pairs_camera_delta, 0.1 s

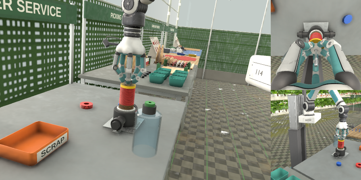R -25 -41 793, -9 96 26, 95 0 31, 26, tips 0 -20 146, 20 -7 147, 12 18 146, -13 17 147, -20 -6 147. Base. Camera 353, 9 -96 -27

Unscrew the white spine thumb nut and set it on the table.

position x=+1 y=-1 z=+0 rotation rx=+2.4 ry=-24.9 rz=-7.0 grip=-15 thumb thumb_x=+0 thumb_y=+21 thumb_z=-12 index index_x=-29 index_y=+10 index_z=-19 middle middle_x=-16 middle_y=-23 middle_z=-18 ring ring_x=+18 ring_y=-23 ring_z=-19 little little_x=+28 little_y=+9 little_z=-19 | base forward=+0 left=+0 turn_left=+0.0
